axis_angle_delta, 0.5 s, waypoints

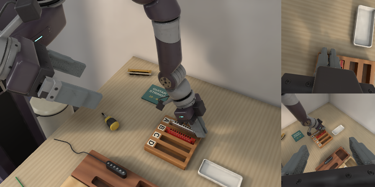R 377 -11 399, 49 61 -63, 82 -56 11, 94. L 548 274 41, 54 0 -84, 0 -100 0, 8. Base. Camera 634 -239 696, -37 61 -70, 86 52 -1

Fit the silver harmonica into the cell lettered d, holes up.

right position: 0.0 0.0 0.0
left position: 0.0 0.0 2.0; rotation: 0.59 -0.73 0.35 0.1; gripper: 0.0
base: 0.0 0.0 0.0
